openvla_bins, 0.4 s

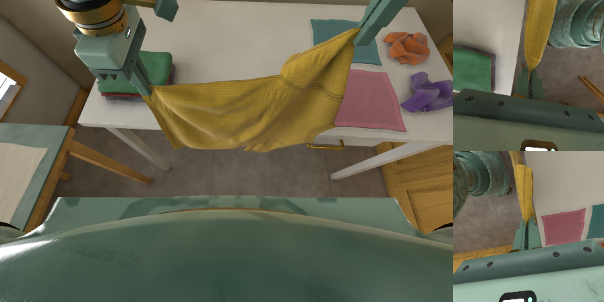R 198 -170 242, 1 36 93, 5 -93 36, 3. L -160 -127 334, 0 36 93, -6 93 -35, 5. Base. Head 0 69. Camera 1291, 0 -36 -93

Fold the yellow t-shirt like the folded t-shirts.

128 128 128 128 128 128 0 128 128 128 128 128 128 0 128 128 128 128 128
